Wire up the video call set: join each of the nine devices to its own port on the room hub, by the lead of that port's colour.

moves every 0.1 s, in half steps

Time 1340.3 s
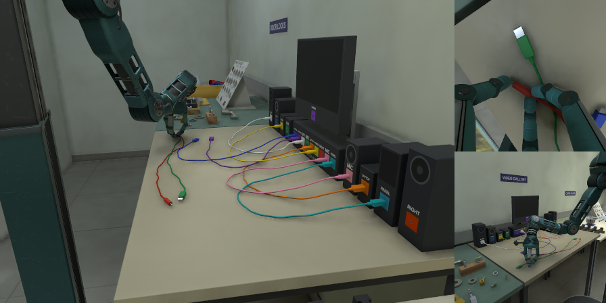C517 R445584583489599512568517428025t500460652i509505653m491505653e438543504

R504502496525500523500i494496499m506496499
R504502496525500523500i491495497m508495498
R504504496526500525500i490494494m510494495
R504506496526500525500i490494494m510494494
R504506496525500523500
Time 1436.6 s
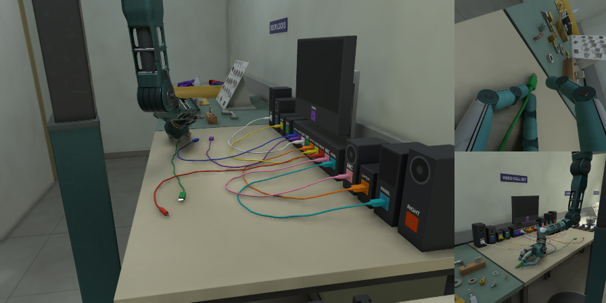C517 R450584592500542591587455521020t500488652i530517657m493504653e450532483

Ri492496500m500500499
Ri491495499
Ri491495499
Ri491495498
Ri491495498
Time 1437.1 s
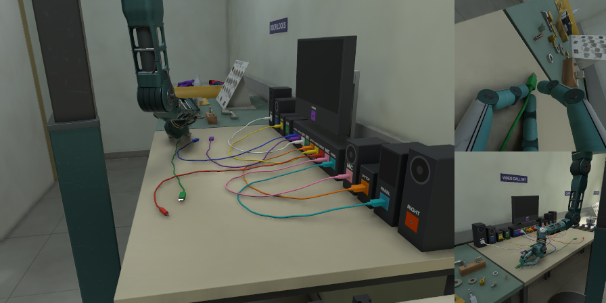C517 R450584592500542591587455521011t500488652i518510655m493504652e450532483

Ri491495497
Ri492495497
Ri494497498
hold
hold
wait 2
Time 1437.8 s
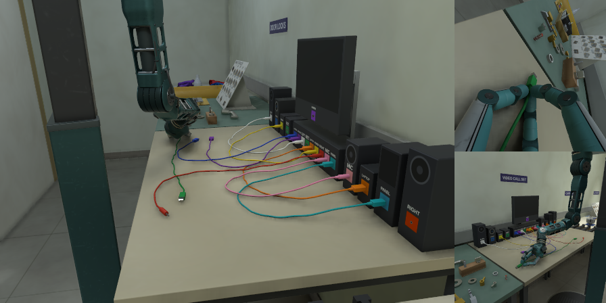C517 R450584592500542591587455521003t500488652i508505652m493504652e450532483

R500494500m500500501
R500486500i498499500m501500501
R500482500
R499482498i499499500m501500499
R500480500
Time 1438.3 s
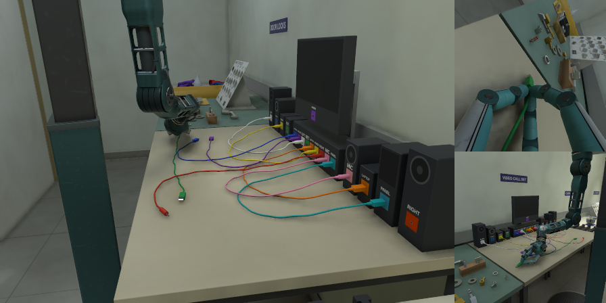C517 R450581592500542591587455521003t500488652i507504653m493504653e450532482

R500482500
R501490502
R500498500
hold
hold
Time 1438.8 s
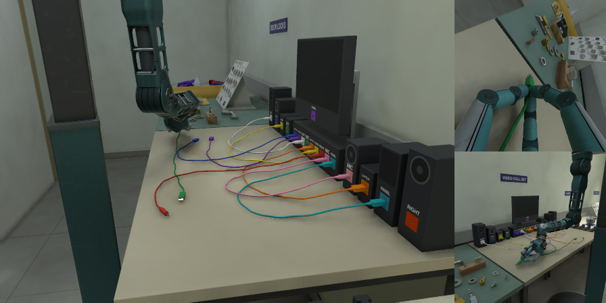C517 R450578592500542591587455521003t500488652i507504653m492504653e450532481

hold
R502488499
R505472497
R508452494
R512442492500502500500
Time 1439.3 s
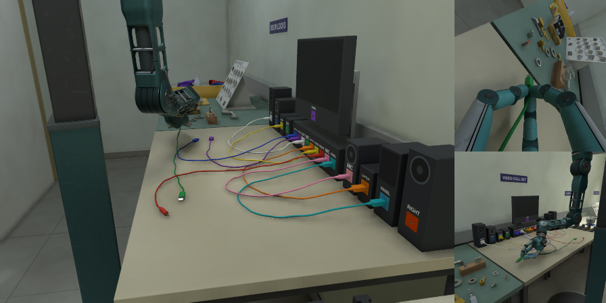C517 R451574592500542591586455521003t500488652i507504653m492504653e450532480

R519438488502506499500
R529444486502512499500
R544468480503522496500
R557494476504532494500
R563508473504536494500
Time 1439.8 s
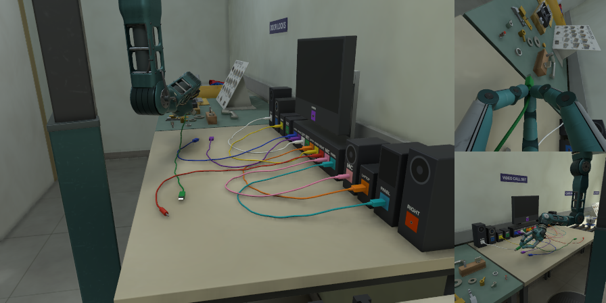C517 R461561587515541590588452507003t500488652i507504653m492504653e448532474

R564510472504536496500
R564510472506538495500
R565510474505538493500
R564510472505538493500
R564510472504536494500
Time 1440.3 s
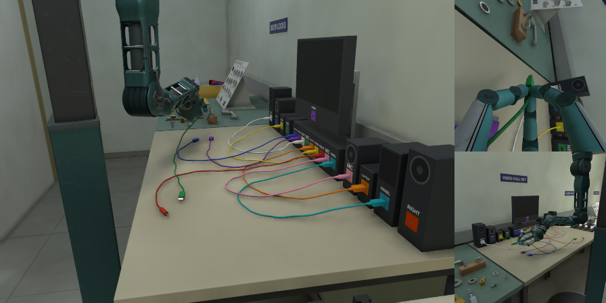C517 R479563580546535582582448476003t500488652i507504653m492504653e445531467

R559510475504532496500
R554508477504530496500
R544508480504524496500
R533506486503518496500
R518504491502510499500
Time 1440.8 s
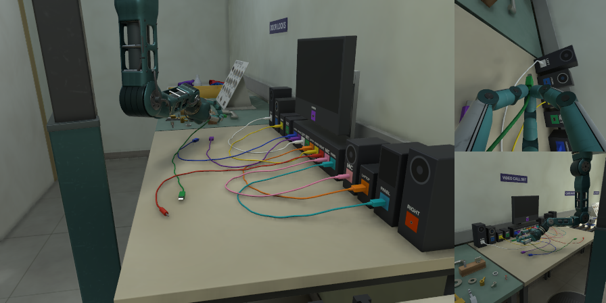C517 R492564574565531570572446456003t500488652i507504653m492504653e444531465

R507502496500504500500
hold
hold
hold
hold
Re500510500
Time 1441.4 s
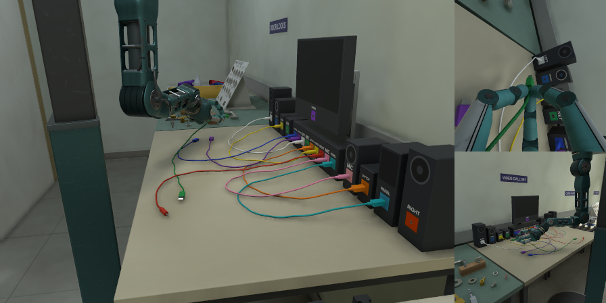C517 R493564574566531568571446455003t500488652i507504653m492504653e444531465

R500500500e499520498
Re499530498
R500500500e500532500
Re500534500
R500502500e501534502
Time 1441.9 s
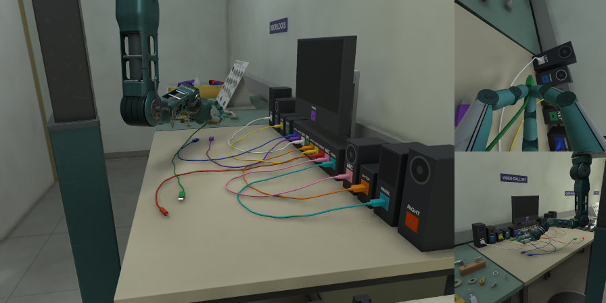C517 R493564574566531568571446455003t500488652i507504653m492504653e444538465

R500504500e501528502
Re501520502
hold
hold
hold
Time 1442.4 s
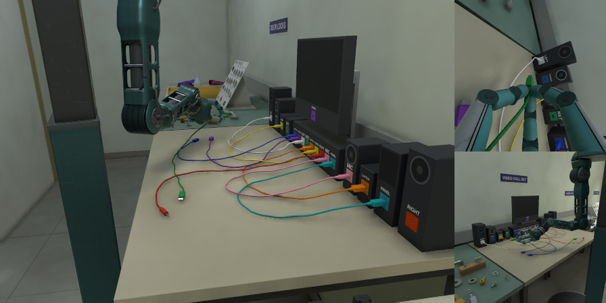C517 R493564574566531568571447455003t500488652i507504653m492504653e444542465

hold
R510504497502506499500
R521504492501512497500
R530506489501518497500
R539506485503524496500
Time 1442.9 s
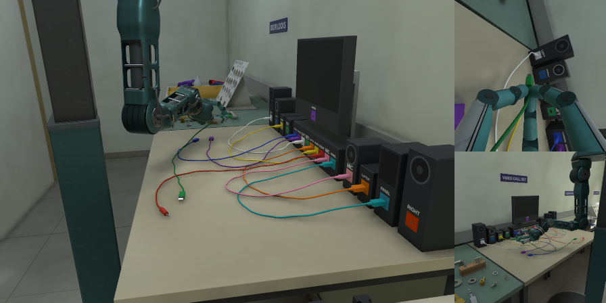C517 R497565572572529563567446449003t500488652i507504653m492504653e444542465

R549506482504528496500
R556506478504532496500
R561508478504534496500
R563510477504536494500
R563508475504536494500
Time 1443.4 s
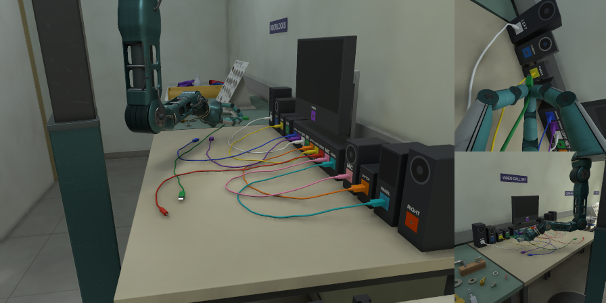C517 R512566566588524541547446431003t500488652i507504653m492504653e446543469

R563506475504536494500
R563508475504534496500
R563510477504532496500
R554512479504530496500
R546514481503526496500
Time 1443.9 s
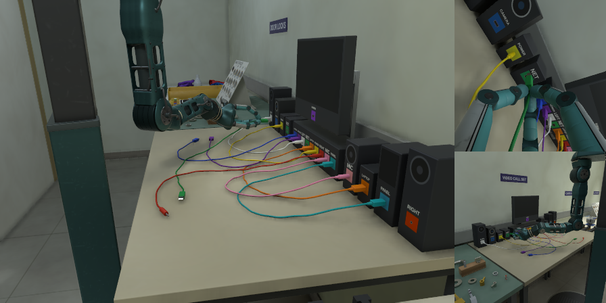C517 R529568559597518514522447418003t500488652i507504653m492504653e449543477

R539522489502516499500
R533530495502508499500
R527532500
R521532503
R520524504
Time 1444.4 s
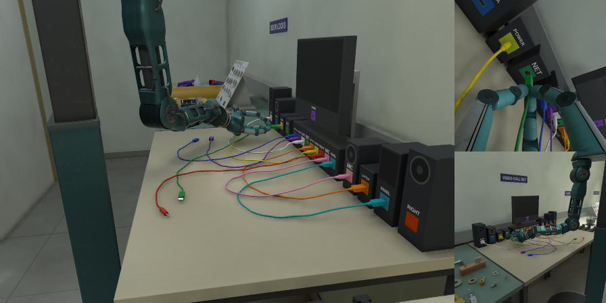C517 R538574558598517506514448416003t500488652i507504653m492504653e452543482

R514518502
R510510502
hold
hold
hold
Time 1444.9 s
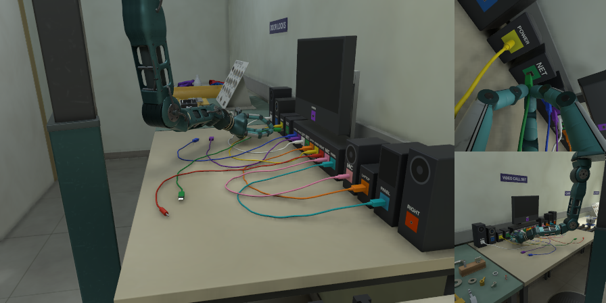C517 R540576558598517506515448416003t500488652i507504653m492504653e453543484

R500502500490504498500
R504502503481506498500
R504500504479506497500
R506502504479508497500
R505502502478508496500
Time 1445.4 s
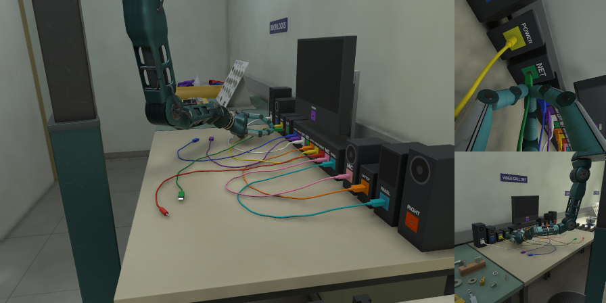C517 R541576558599516499510436424003t500488652i507504653m492504653e455542488

R504500503480506496500
R503502501488504499500
R505502502496502500500
hold
hold
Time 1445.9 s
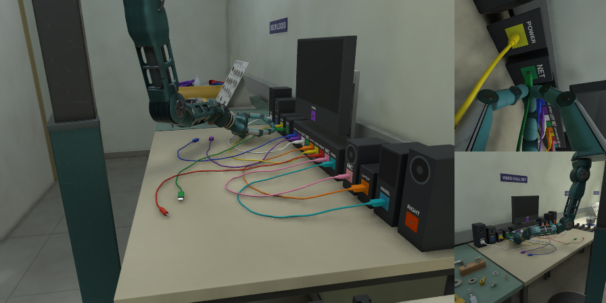C517 R542576559599514495506429430003t500488652i507504653m492504653e456542492

hold
R501504497
R504506496
R506506495
R505504497
R504502500
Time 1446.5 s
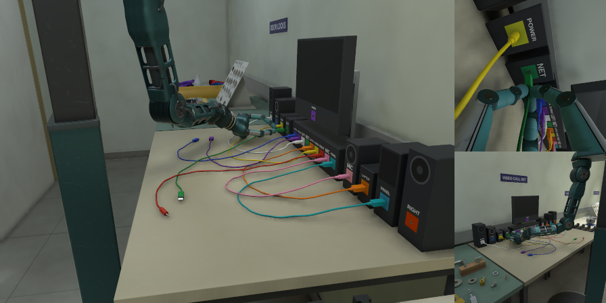C517 R543576558599514495506429430003t500488652i507504653m492504653e456542491

hold
R503502501
hold
hold
hold
R501502502
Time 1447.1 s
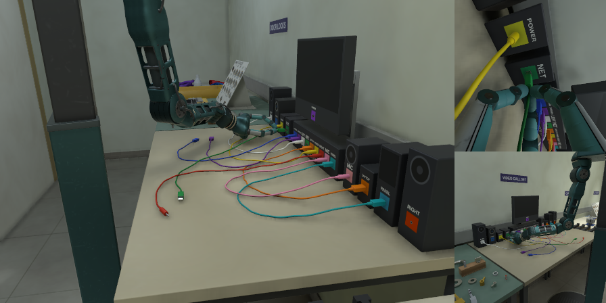C517 R543576558599514495506429430003t500488652i507504653m492504653e457542492

R502504504
R503506505
hold
R504504504
R506502504
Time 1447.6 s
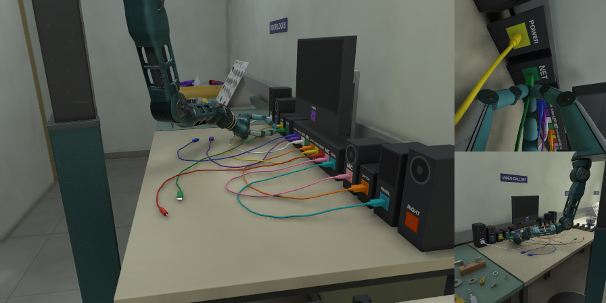C517 R544577559599514495506429430003t500488652i507504653m492504653e457541493

hold
Rt500500501i500500499
Rt500501501
Ri499500499m502499500
R502502499t500502500i499499499m502499499
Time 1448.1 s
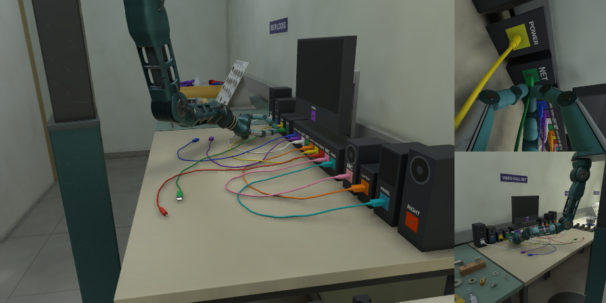C517 R544577559599514495506429430003t500488653i508504652m492504653e458541493

R504502498t500502499m503498499
R506504499t500502498i498499499m503498498
R508504498t500502497i498499500
R509502500t500502497
R509502500i498499501
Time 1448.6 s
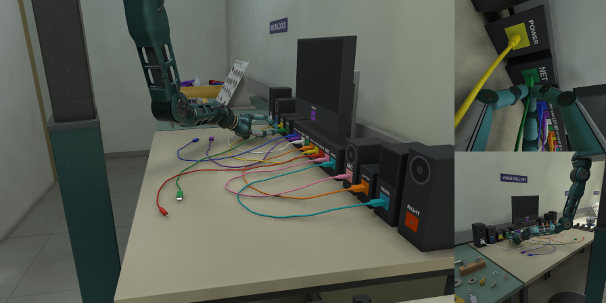C517 R545577559599514495506429430003t500488652i507504652m493504652e458541493

R507502501
hold
Rt500501502i500500499m500500501
Rt500501503i500500498
Rt500502503i502501498
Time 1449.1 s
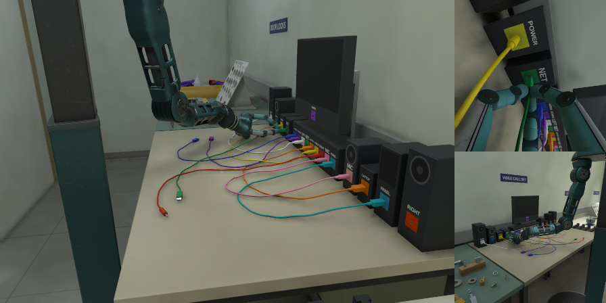C517 R545577559599514495506429430003t500488652i508504653m492505653e458541494

Ri501500498m501499499
Ri500500498m502499497
R506502499t500499498i499499500m503498496
R509502500
R512502501
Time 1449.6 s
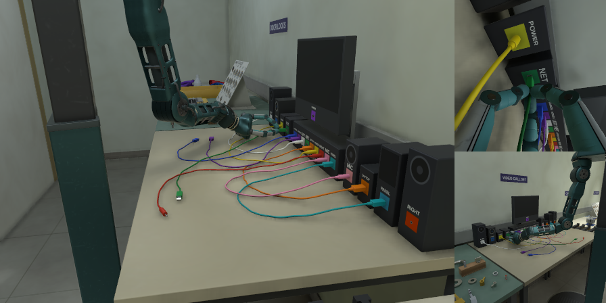C517 R546577559599514495506429430003t500489652i508505652m492505652e458541494

R512502501
R512502501
R514502502
R516500501
R518500500t500498502i498499501m502499502
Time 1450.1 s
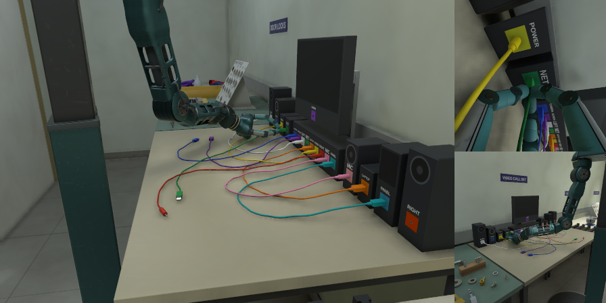C517 R546577559599514495507429430003t500489652i508505652m492505651e459541494

R520500499i496498501m505497501
R520500499t500497503i494497500m507496500
R518500500
R518500500m506497497
Rt500498501i495497497m504498497
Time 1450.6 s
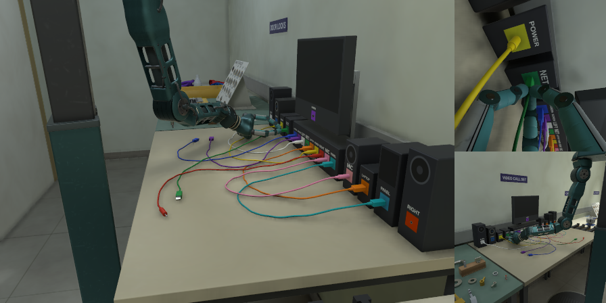C517 R547577559599514495507429430002t500488653i507504654m493504655e459541495

R517500503
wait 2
R510500502
R504500500
R500500500t500501499i501501499m500500498
R495500498t500502498i503502498m498501498
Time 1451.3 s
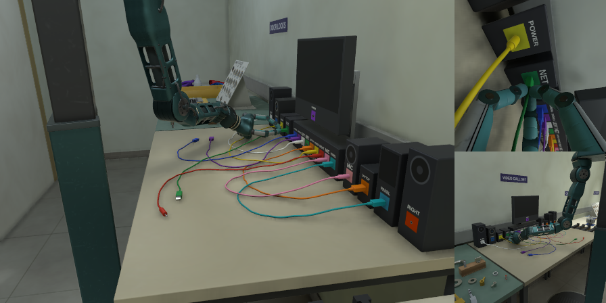C517 R547577559599514495507429430002t500487653i506504653m493504654e459541494

Rt500503497i505503499m496502499
Rt500505497i503502499m498501498
Ri499500501m501500500
Rt500504500m502499501
Rt500494501i505503500m495503501
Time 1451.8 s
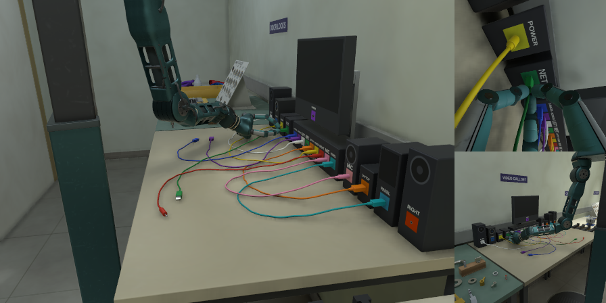C517 R547577559599514495506429430005t500489651i509505652m491505652e459541494

Rt500486501i510506500m488507500
Rt500486501m488507500
Rt500494500m494504500
hold
Rt500502500
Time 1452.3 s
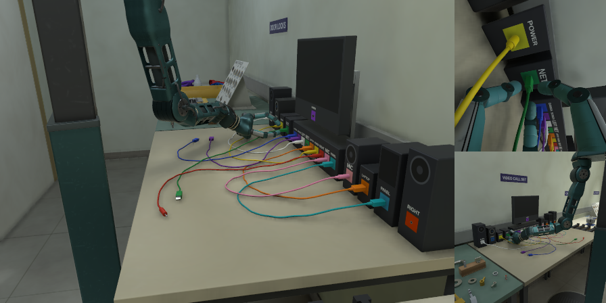C517 R546577559599514495506429430029t500477652i519511653m480512652e458541494

R498502501
hold
hold
hold
R496490500t500504500i497498500m503498500
R490476498t500505500i496498500m504498500
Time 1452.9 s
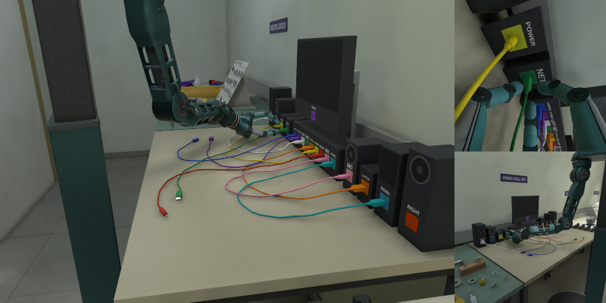C517 R546575559599514495506429430025t500480653i518510653m481511652e458541494

R480462496m504498500
R473454491501502502500t500504498i495497498m504498498
R478460473504506512500t500509496i488493494m511494494
R488472454510510524500t500500501i500500501m501500500
R495480442512512532500t500497502i504502502m498501502
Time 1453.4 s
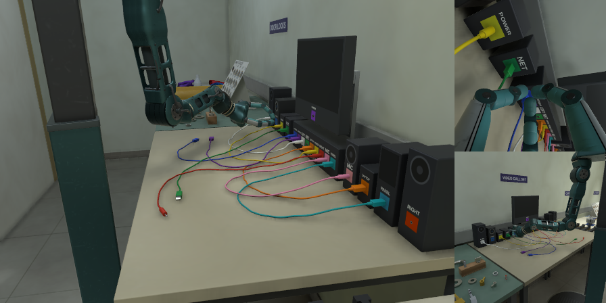C517 R541566553597523492510432427007t500487651i509505650m489506649e455542487

R496482439513514534500
R495486437513514534500
R495486437512514532500
R495486437513512534500
R496484439513512534500
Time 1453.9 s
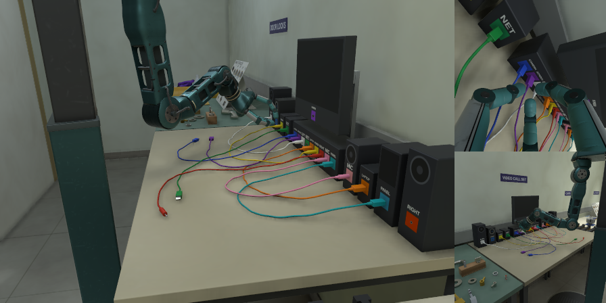C517 R539562535582555487522448418017t500483653i515509652m486508652e453543482

R498486443511512530500
R498488447509510527500
R496492457507508523500
R497494468506506517500
R500498482503504510500
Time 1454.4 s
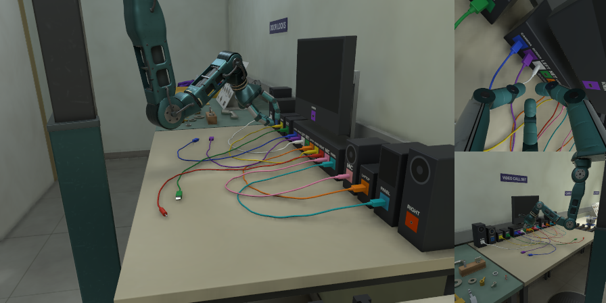C517 R538560524568572486526459412017t500483653i515509652m486508652e456543482

hold
R500502500
hold
B499500499
B494500495
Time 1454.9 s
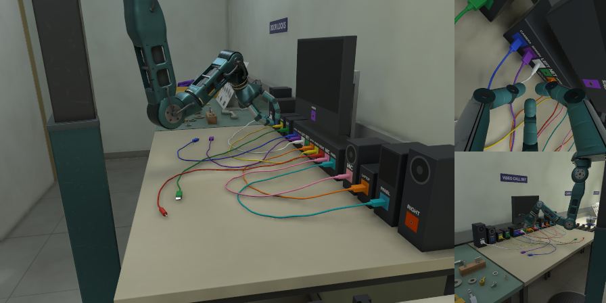C517 R538560523567573486526459412017t500483653i515509652m486508652e456543482

B485500486
B473501476
B462501466
R493498495 B452502459
B444502452
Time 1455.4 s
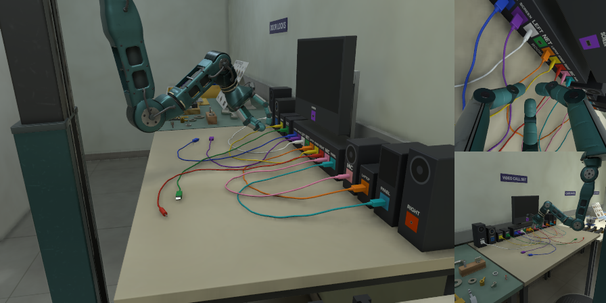C517 R526560505565573478516459410017t500483653i515509652m486508652e443543475

B438503447
B434503443
B431504440
B431504440
B433504442
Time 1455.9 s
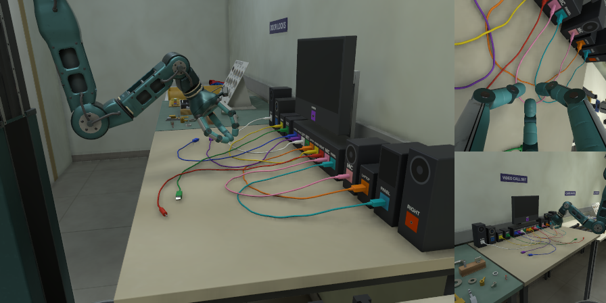C517 R497560474559573465496459409017t500483653i515509652m486508652e411543462

B437503447
B442503451
B449502457
B458502464
B469501473
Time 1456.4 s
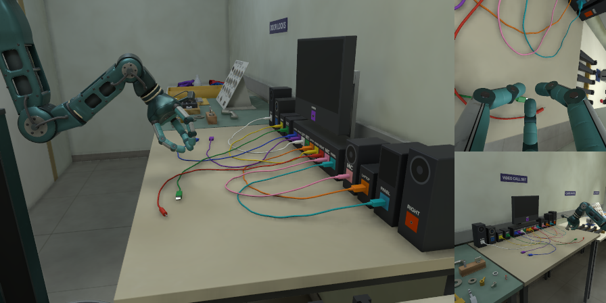C517 R473559456553572456482459410017t500483653i515509652m486508652e382543457

B480501482
R505504502 B491501493
hold
hold
hold
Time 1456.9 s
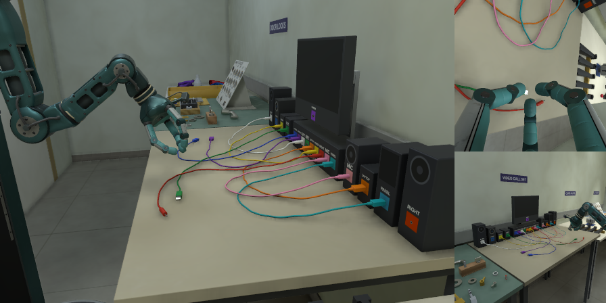C517 R468560453552573455480459411017t500483653i515509652m486508652e377543457

hold
hold
hold
R503504501
R503504501
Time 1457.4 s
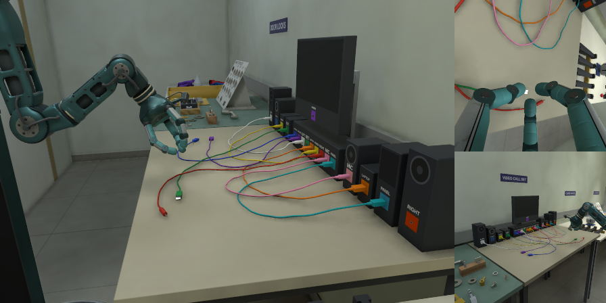C517 R468560453552573455480459411017t500483653i515509652m486508652e377543457

hold
hold
B500500500
R500504500e497494499
Re493486499
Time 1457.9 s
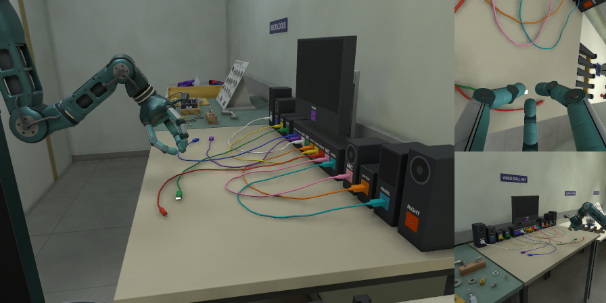C517 R468560453552573455479459411017t500483653i515509652m486508652e377542457

Re488478499
Re486472498
Re484466499
Re484462499
Re484460499
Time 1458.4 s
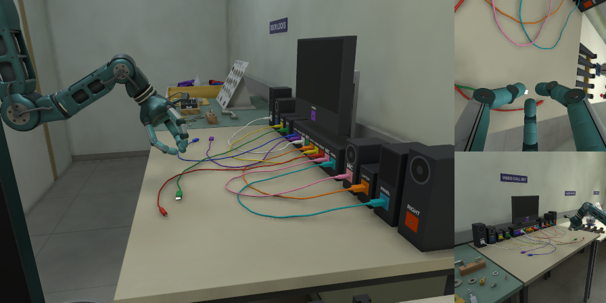C517 R468560453552572454479459411017t500483653i515509652m486508652e373535456

Re486460498
Re487460497
Re490464498
Re493468499
Re493474499
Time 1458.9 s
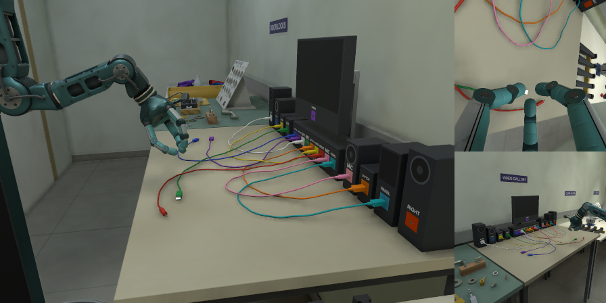C517 R468560453552573454479459411017t500483653i515509652m486508652e371525456

R500500500
Re497490499
hold
hold
hold
hold
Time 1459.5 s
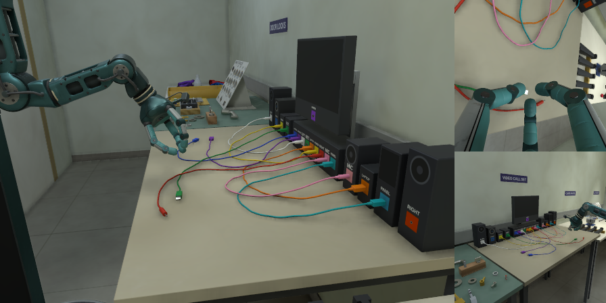C517 R468560453552573455480459411017t500483653i515509652m486508652e370522456

R498506492504502504500
R497512481509504509500
R498518470513508512500
R495524462517508516500
R494528456521510519500
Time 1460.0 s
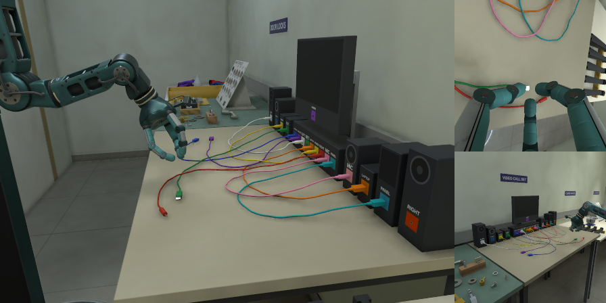C517 R467563448543580459479465409017t500483653i515509652m486508652e373522456

R493530450524512521500
R493532445527512522500
R492532444527512522500
R492532444525512523500
R490532445525512523500
